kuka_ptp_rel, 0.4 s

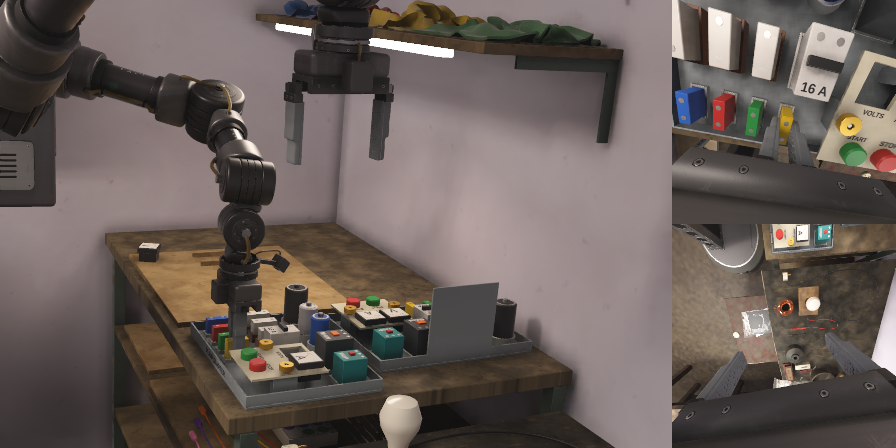R joints 153 46 -147 97 -83 37 -163, 461 -477 448, 0 0 -100, 97 26 0, 110. L joints 79 -15 -112 75 -69 -5 8, 430 -87 40, 0 -1 -100, 11 -99 1, 13. Torso joints 844. Camera 128 -1478 628, 31 92 -25, 95 -30 7

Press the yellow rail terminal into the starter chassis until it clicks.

R: PTP_REL {A1 -0.31, A2 -0.19, A3 -0.04, A4 -0.40, A5 0.11, A6 0.07, A7 -0.18}
L: PTP_REL {A1 -1.60, A2 -0.29, A3 -1.23, A4 -2.11, A5 1.28, A6 -0.43, A7 -1.56}
L: GRIP(0.0)
